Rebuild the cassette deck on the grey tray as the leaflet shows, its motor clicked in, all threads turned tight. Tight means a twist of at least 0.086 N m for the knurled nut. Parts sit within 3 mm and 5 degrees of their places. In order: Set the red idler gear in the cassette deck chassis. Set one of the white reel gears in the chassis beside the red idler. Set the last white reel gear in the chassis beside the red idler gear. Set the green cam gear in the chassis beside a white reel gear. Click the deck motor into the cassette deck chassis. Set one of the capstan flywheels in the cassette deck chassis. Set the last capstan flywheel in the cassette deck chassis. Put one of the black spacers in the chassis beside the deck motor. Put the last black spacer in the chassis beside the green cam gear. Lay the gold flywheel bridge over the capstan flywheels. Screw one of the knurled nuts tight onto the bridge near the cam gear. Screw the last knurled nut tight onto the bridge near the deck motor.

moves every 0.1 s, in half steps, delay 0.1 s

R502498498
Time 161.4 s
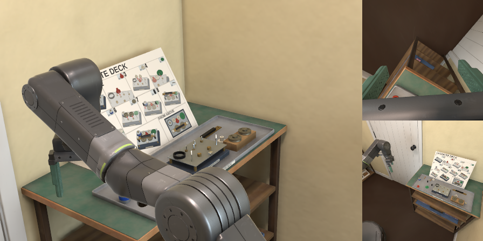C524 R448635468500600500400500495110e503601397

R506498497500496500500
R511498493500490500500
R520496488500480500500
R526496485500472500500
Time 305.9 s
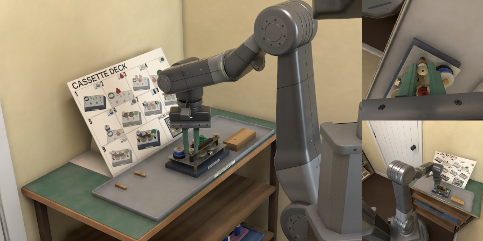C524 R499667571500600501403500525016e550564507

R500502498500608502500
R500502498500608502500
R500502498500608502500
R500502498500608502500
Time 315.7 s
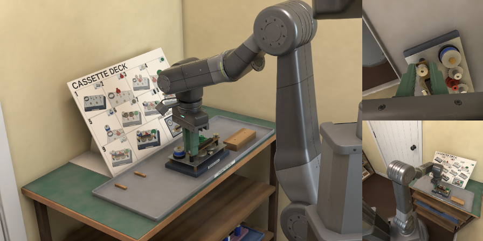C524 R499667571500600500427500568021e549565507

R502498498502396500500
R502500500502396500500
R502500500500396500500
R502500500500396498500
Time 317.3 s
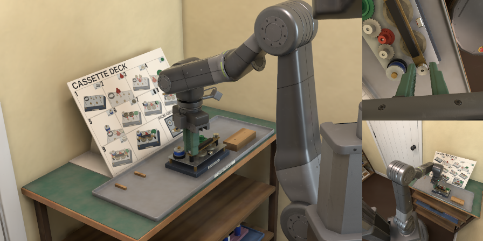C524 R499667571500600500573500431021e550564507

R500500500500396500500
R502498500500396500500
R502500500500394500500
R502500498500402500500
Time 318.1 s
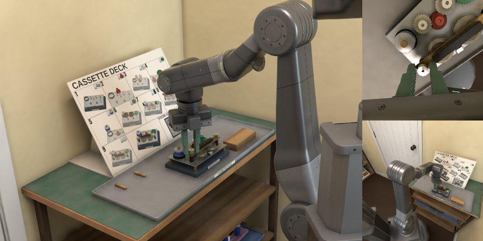C524 R499667571500600501595500530021e550564507

hold
R502500500
hold
hold
hold
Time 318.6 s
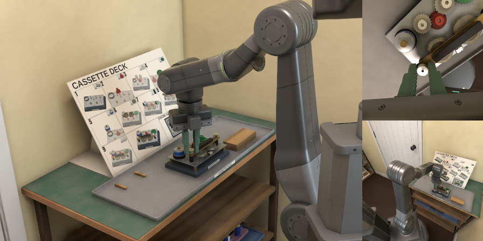C524 R499667571500600500595500530016e550564507

R500498500500508500500
R500498500500544502500
R500498500500582502500
R500498500500600502500
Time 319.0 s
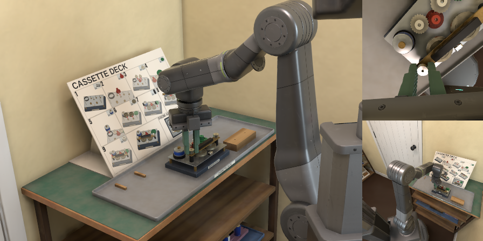C524 R499667571500600500600500508016e550565507

R502500500500604500500
R502500500500606500500
R500498500500606502500
R500500500500604502500
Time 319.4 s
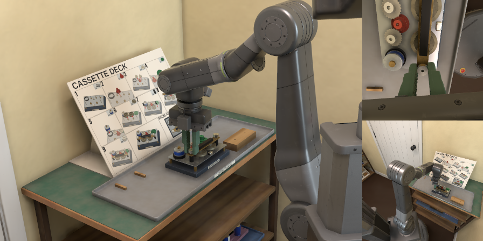C524 R499667571500600500576500435016e550564507

R500500500500604502500
R500500500500604500500
R502500500500604500500
R502500500500604502500
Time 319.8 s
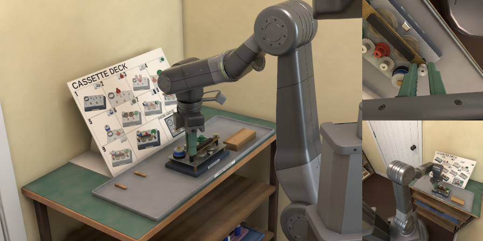C524 R499667571500600500509500400016e549565507

R502500500500606502500
R500500500500606500500
R500500498500604500500
R500498498500604502500
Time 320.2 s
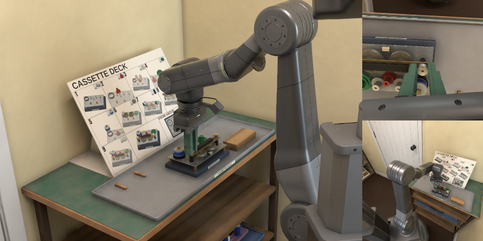C524 R499667571500600500436500424016e550564507

R502498500500604502500
R502498500500604502500
R502500500500606502500
R500500498500606502500
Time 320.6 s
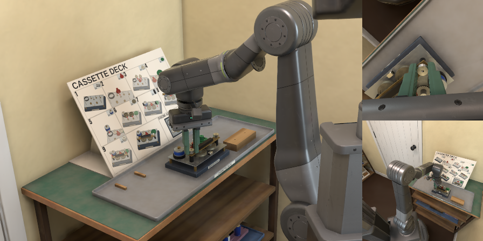C524 R499667571500600501400500491016e550564507

R500498498498604502500
R500500498498604502500
R502500500500604500500
R502500500500604500500
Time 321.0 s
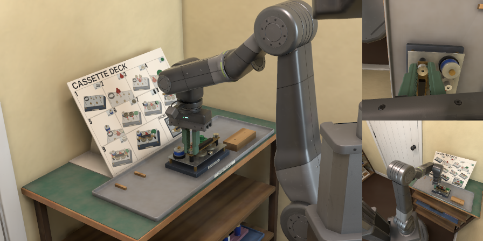C524 R499667571500600500423500564016e549565507

R500500500500606502500
R500500500500606502500
R500500500500604500500
R500500500500604500500
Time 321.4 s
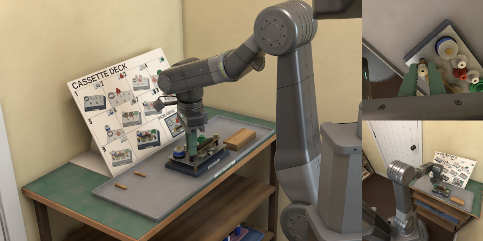C524 R499667571500600500492500600016e549565507

R500500500500598500500
R500498500500562502500
hold
hold
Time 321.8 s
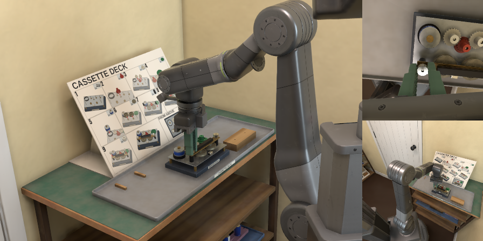C524 R499667571500600500546500589016e550565507

R502498500500500500500
hold
R500498500500500500510
R500498498500500500505
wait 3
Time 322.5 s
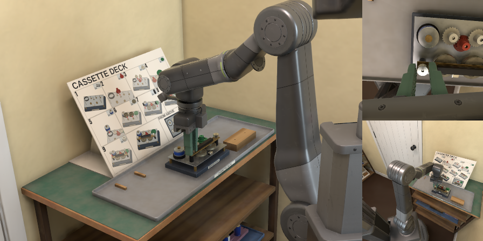C524 R499667571500600500547500588025e550564507

R502500502
R502500500500492500500
R502500500500456500500
R502500498500418500500
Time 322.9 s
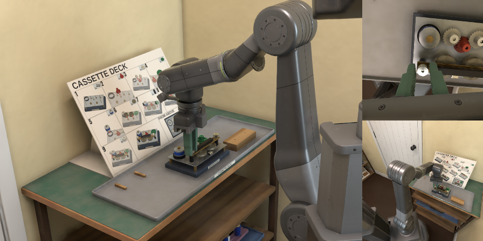C524 R499667571500600500534500594021e549565507

R502500500502400500500
R502498500502396500500
R502498498500394500500
R502500498500394500500
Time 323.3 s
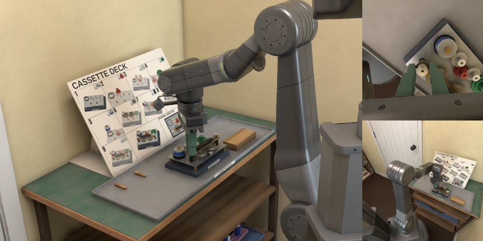C524 R499667571500600501459499591021e550564507

R502500500500396500500
R502498500500396498500
R500498500500396498500
R500500500500396500500
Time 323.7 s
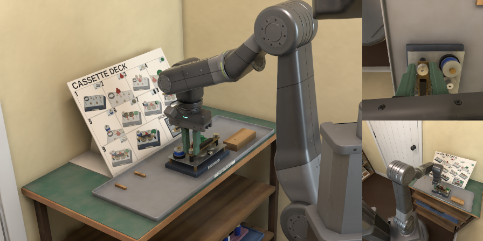C524 R499667571500600501407500536021e550564507

R502500500500396500500
R502498498500394500500
R502498498500394500500
R502500500500396500500
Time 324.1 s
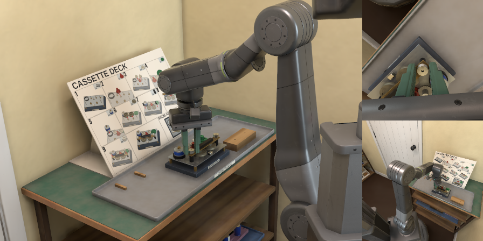C524 R499667571500600500409500459021e550564507

R502500500500396500500
R500500500502396500500
R500498500502396500500
R502498498500396498500
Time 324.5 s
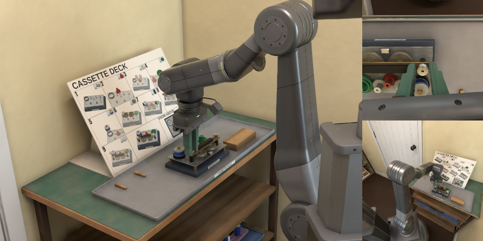C524 R499667571499600501464500407021e550564507

R502500498500394498500
R500500500500394500500
R502498500500396500500
R502498500500396500500
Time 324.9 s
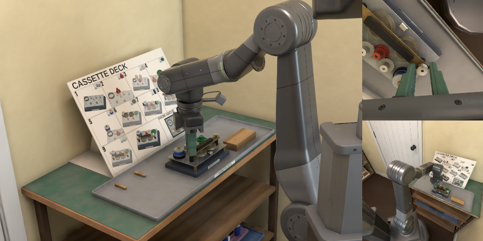C524 R499667571500600500541500409021e550565507

R502500500500396500500
R500500500500396500500
R500498500502396500500
R502498498502394500500
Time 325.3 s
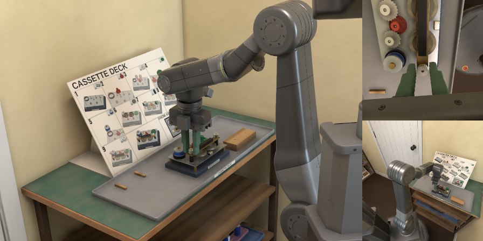C524 R499667571500600500593500464021e549565507

R502500498500394500500
R502500500500402500500
R502500500500440500500
hold
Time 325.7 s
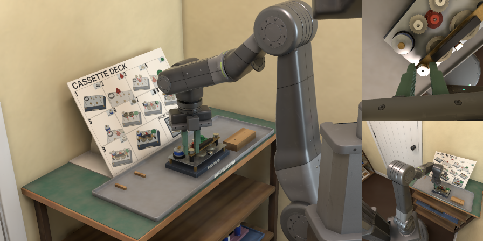C524 R499668571500600500596500529021e550564507

R500498498500498500500
R500498500500500500488
hold
R502500500
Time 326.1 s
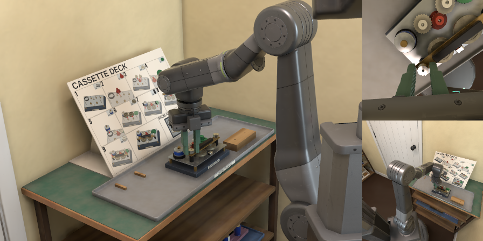C524 R499667571500600500595500530021e549565507

hold
hold
hold
R502500498500506500500
R502500498500542502500
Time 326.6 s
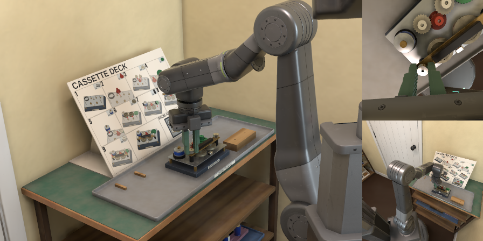C524 R499667571500600500596500528016e550565507

R502500498500582502500
R502500498500602500500
R500500498498604500500
R500500498498604500500
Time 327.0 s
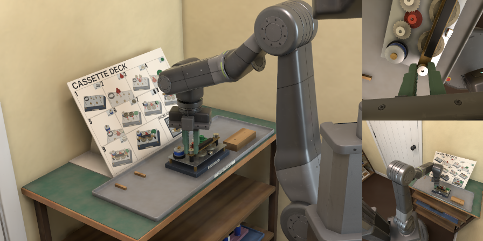C524 R499667571500600501592500461016e550564507

R500500498500606500500
R500500498500606500500
R500500498500604502500
R500500498500604502500
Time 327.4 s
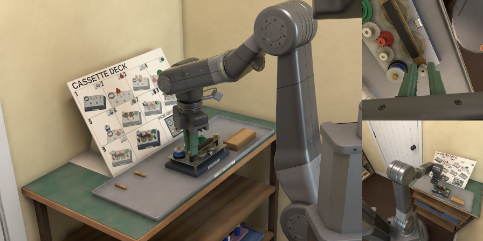C524 R499667571500600501537501407016e550564507

R500500500500604502500
R500500500500604502500
R500500500500606502500
R500500500500606502500
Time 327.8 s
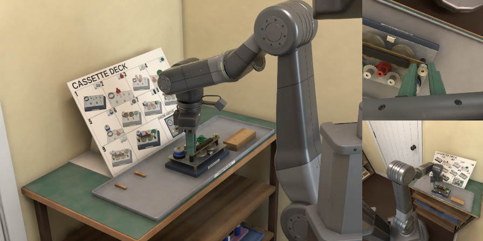C524 R499667571500600501461501408016e550564507

R500500500500604502500
R500500500500604502500
R500500500500604500500
R500500500498604502500
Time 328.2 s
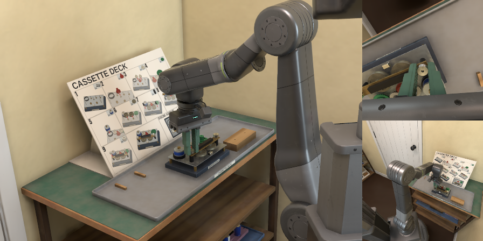C524 R499668571500600501407500463016e549565507

R500500500500606502500
R500500500500606502500
R502500500500604502500
R502500500500604502500
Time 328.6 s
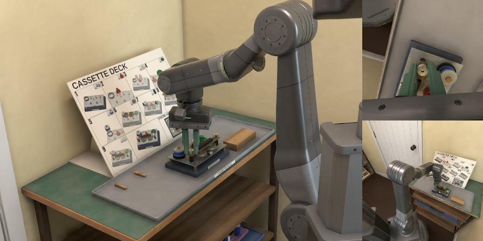C524 R499668571500600500408500539016e550565507

R502500500500604500500
R502500500500604500500
R502500500500606500500
R502500500500606502500
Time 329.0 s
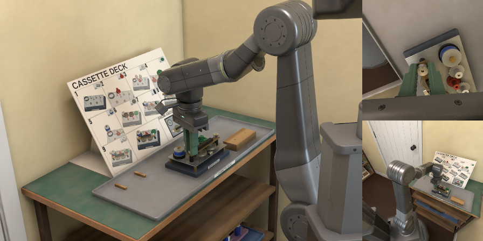C524 R499668571500600500463500593016e549565507

R502500500500604502500
R502500500500604500500
R502500500500598500500
R502500498500562500500
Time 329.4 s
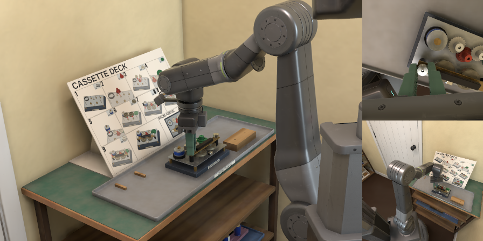C524 R499668571500600500538500593016e549565507

hold
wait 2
R502500500500500500510
R502500500500500500505
hold
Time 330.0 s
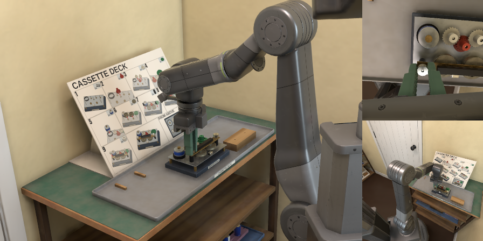C524 R499668571500600500547500589016e549565507

hold
hold
hold
R500498498500476500500
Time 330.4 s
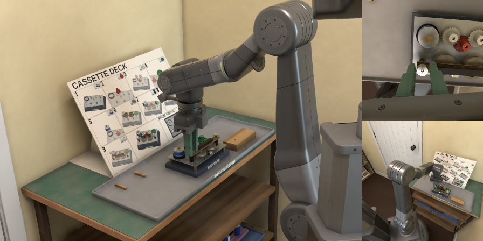C524 R499668571500600500546500589021e549565507

R500498498500434500500
R502498500500406500500
R502498500500398500500
R502500500500396500500
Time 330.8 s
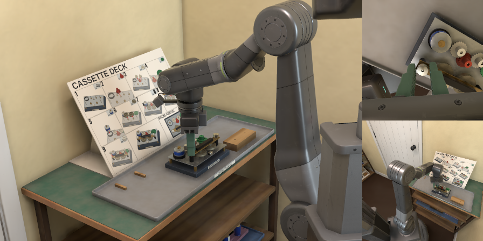C524 R499668571500600500487500599021e549565507

R500500498500394500500
R500500498500394500500
R502498500500396500500
R502498500500396500500
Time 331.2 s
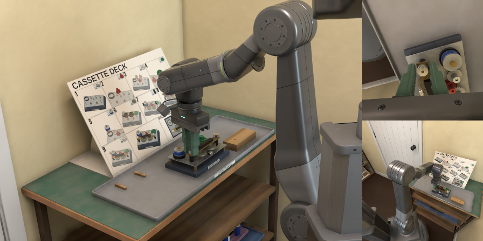C524 R499668571500600500421500561021e549565507

R502498500500396500500
R500500500502396500500
R502500500502396500500
R502500498500394500500
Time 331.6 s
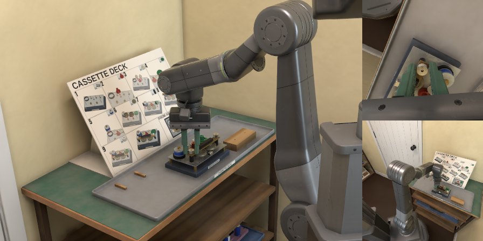C524 R499668571500600501401500487021e550564507

R502498498500394500500
R502498500500396498500
R502500500500396498500
R500500500500396500500
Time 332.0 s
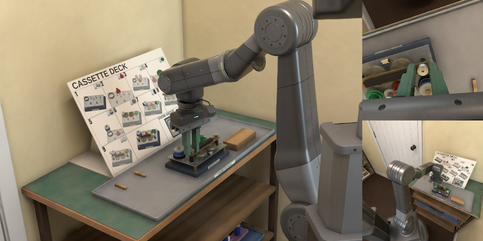C524 R499668571500600500439500421021e549565507

R500500500500396500500
R502498498500396500500
R502498500500396500500
R502498500502394500500
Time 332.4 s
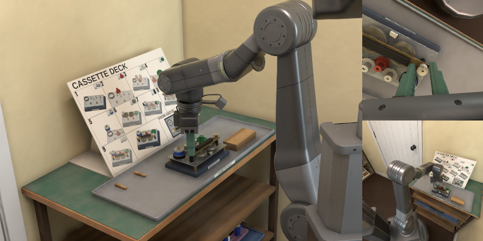C524 R499667571500600500512500401021e550565507

R500500500502394500500
R500500498500396500500
R502500498500396500500
R502500500500396500500
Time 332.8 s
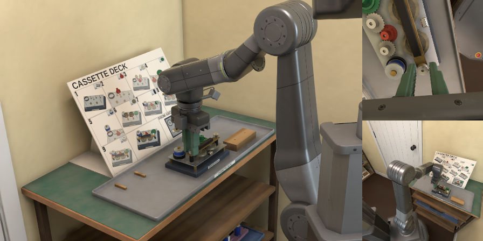C524 R499668571500600500579501439021e550564507

R502498500500396500500
R502498500500396500500
R502498500502394500500
R500500500502418500500
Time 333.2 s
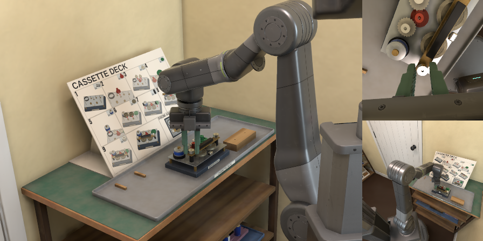C524 R499668571500600500599500513021e550565507

R500500498500460500500
hold
hold
R502498500500502500488
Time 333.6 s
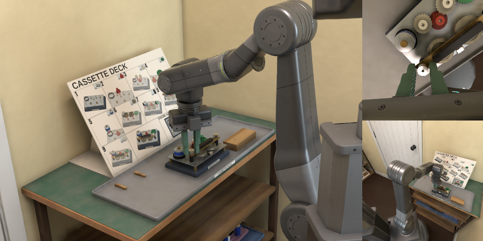C524 R499668571500600500595500530021e549565507

hold
hold
hold
hold
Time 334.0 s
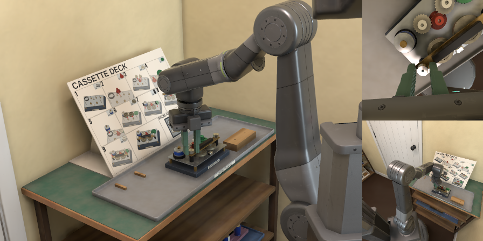C524 R499668571500600500595500530016e549565507

hold
R502500498500524500500
R502500498500566500500
R502500498500594500500
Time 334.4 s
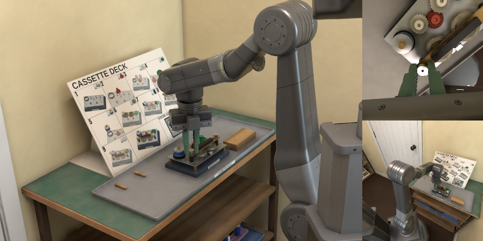C524 R499668571500600500600500507016e549565507

R502500498500602500500
R500500498500604500500
R500500498500606502500
R500500500500606502500
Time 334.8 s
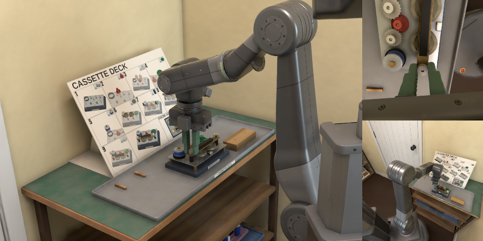C524 R499668571500600500576500435016e550564507

R502500500500606500500
R502500500500606500500
R500500500500606500500
R500500498500604502500
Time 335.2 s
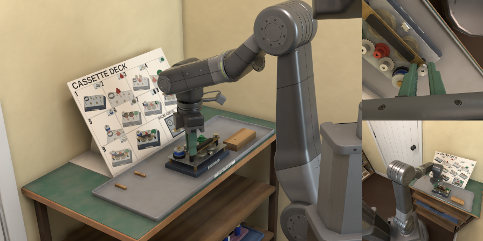C524 R499668571500600500507500400016e549565507

R500500500500604502500
R500500500500606502500
R502500500500606500500
R502500500500606500500
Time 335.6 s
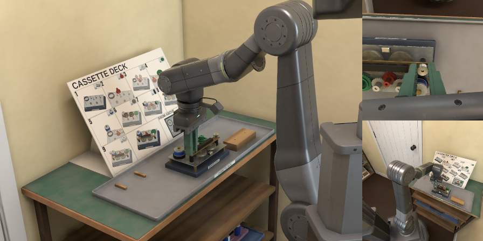C524 R499668571500600501434500425016e550565507

R500500500500606502500
R500500500500604502500
R500500500500604502500
R502500500500606502500
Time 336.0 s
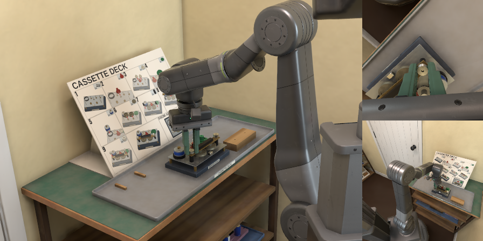C524 R499668571500600501400500493016e549565507

R502500500500606502500
R502500498498606500500
R500500498498606500500
R500500498500606500500
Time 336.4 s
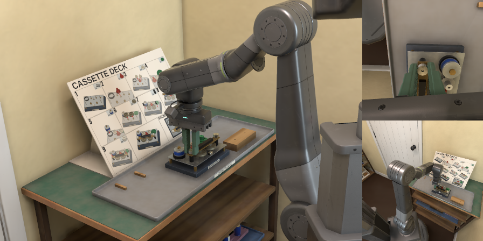C524 R499668571500600500425500566015e549565507

R500500500502606502500
R502500500500608502500
R502500500500608500500
R502500500500582500500
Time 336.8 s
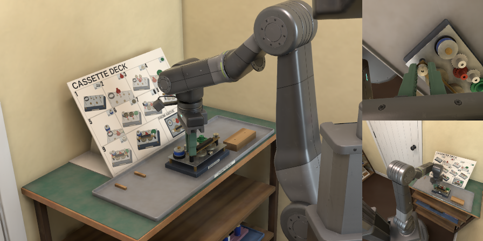C524 R499668571500600500495500600015e549565507

R500500500500540500500
hold
hold
R502500500500542502500
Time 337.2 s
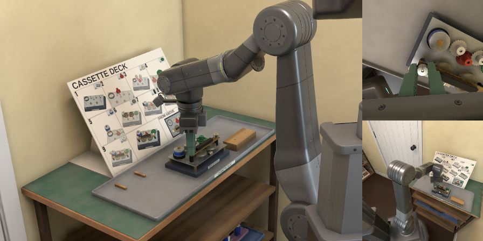C524 R499668571500600500512500599015e549565507

R502500500500576502500
R502498498500556500500
hold
R500498500500504500500
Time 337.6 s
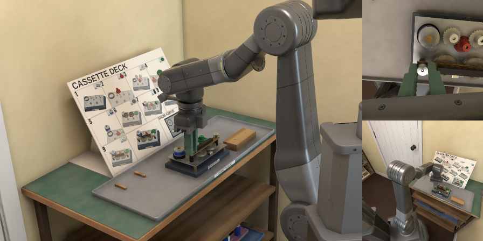C524 R499668571500600500546500589016e549565507

hold
hold
R500498500502500500510
R500498500502500500505
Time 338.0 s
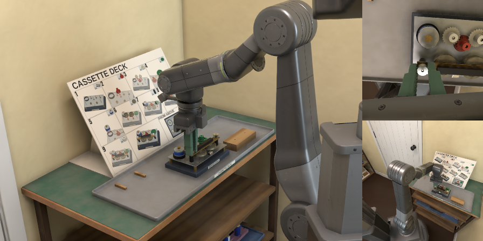C524 R499668571500600500547500588016e549565507

hold
hold
R502496500
R504486500
